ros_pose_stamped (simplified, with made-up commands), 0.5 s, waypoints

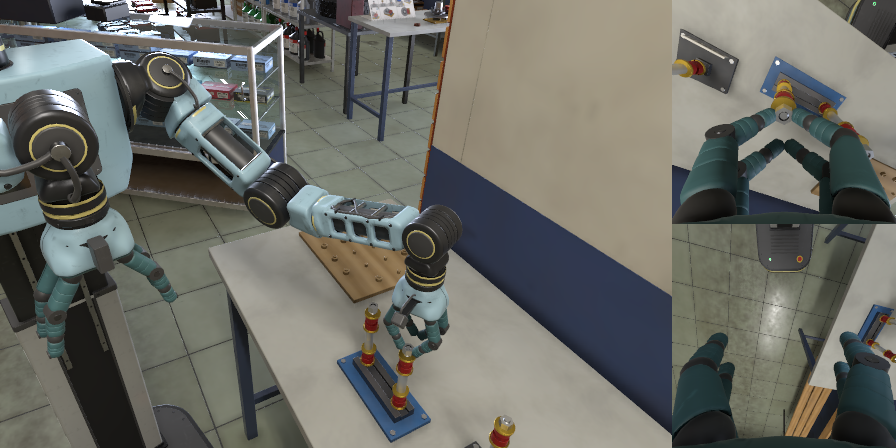R 412 -8 392, 0 0 -100, 0 100 0, 112, tips 19 -66 131, 19 66 131, -19 66 131, -19 -66 131. L 570 394 186, 0 1 -100, -97 -25 0, 13, tips 19 14 131, 19 -15 131, -19 -7 128, -19 8 128. Base. Camera 883 -94 802, -60 57 -57, 67 74 3
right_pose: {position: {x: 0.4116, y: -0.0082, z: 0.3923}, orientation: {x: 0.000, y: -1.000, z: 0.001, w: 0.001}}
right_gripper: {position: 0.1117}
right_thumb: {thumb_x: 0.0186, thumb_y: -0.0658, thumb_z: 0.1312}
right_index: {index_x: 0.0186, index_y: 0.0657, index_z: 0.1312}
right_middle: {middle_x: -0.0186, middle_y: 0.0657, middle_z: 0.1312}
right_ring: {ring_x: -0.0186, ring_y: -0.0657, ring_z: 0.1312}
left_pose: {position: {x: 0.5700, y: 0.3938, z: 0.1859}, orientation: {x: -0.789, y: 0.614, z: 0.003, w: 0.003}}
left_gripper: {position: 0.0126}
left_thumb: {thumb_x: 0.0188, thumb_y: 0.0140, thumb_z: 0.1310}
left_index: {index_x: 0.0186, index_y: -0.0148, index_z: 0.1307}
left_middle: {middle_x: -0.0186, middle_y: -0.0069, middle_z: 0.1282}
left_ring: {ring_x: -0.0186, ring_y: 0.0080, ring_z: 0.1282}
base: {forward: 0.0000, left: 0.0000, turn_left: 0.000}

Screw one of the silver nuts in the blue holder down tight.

right_pose: {position: {x: 0.4119, y: -0.0083, z: 0.3922}, orientation: {x: 0.000, y: -1.000, z: 0.001, w: 0.001}}
left_pose: {position: {x: 0.5914, y: 0.3852, z: 0.1851}, orientation: {x: -0.247, y: 0.969, z: 0.001, w: 0.003}}
left_gripper: {position: 0.0000}
left_thumb: {thumb_x: 0.0189, thumb_y: 0.0038, thumb_z: 0.1268}
left_index: {index_x: 0.0186, index_y: 0.0001, index_z: 0.1248}
left_middle: {middle_x: -0.0186, middle_y: 0.0001, middle_z: 0.1249}
left_ring: {ring_x: -0.0186, ring_y: 0.0009, ring_z: 0.1249}
base: {forward: 0.0001, left: 0.0000, turn_left: 0.000}
